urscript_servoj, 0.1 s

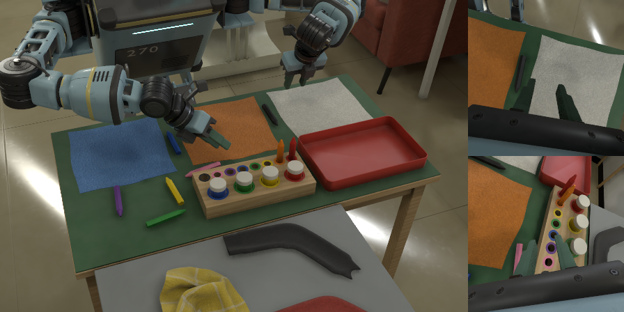R joints 129 28 -94 96 -76 45 -57, 564 32 870, 14 67 -73, 82 33 46, 31. L joints 127 65 -82 118 112 -109 -123, 387 316 870, -34 0 -94, 0 100 -1, 37. Torso joints 276. Base. Camera 1518 -304 1731, -70 27 -67, 35 94 1
servoj([2.2600, 0.4869, -1.6403, 1.6785, -1.3322, 0.7931, -0.9933]) # right
rq_move(183) # right
servoj([2.2104, 1.1388, -1.4294, 2.0563, 1.9567, -1.9111, -2.1510]) # left
rq_move(170) # left
set_torso([0.276])
set_base([0.000, 0.000, 0.0000])

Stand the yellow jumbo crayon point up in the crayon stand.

servoj([2.2796, 0.4854, -1.6461, 1.6677, -1.3284, 0.8800, -1.1183]) # right
set_base([0.000, 0.000, 0.0001])
